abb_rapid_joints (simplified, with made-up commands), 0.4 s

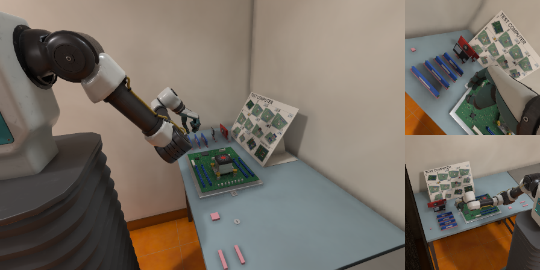R joints 3 34 105 -2 -97 74, 396 -490 139, 0 0 -100, 28 -96 0, 17, tips 15 31 124, 23 63 125, 7 63 125, -10 40 66, -22 40 59. Torso joints 424. Base. Camera -492 -340 510, 89 -21 -41, -25 -97 -6
MoveAbsJ [3.3,34.1,104.6,-1.7,-97.3,74.4], v10, fine, tool0;
g_MoveTo 17.2;
Set_thumb [15.0,30.9,124.5];
Set_index [23.5,62.9,125.1];
Set_middle [6.5,63.3,125.5];
Set_ring [-9.9,40.0,66.4];
Set_little [-21.7,39.5,59.4];
Set_torso [424.1];
Set_base [0.0,0.0,0.0];

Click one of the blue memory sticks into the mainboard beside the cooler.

MoveAbsJ [7.1,29.6,100.2,-6.8,-96.9,73.1], v60, fine, tool0;
g_MoveTo 16.7;
Set_thumb [15.1,30.4,123.7];
Set_index [23.5,62.6,125.1];
Set_middle [6.5,63.1,124.8];
Set_ring [-10.2,39.9,65.7];
Set_little [-21.5,39.5,59.0];
Set_base [0.0,0.2,0.0];
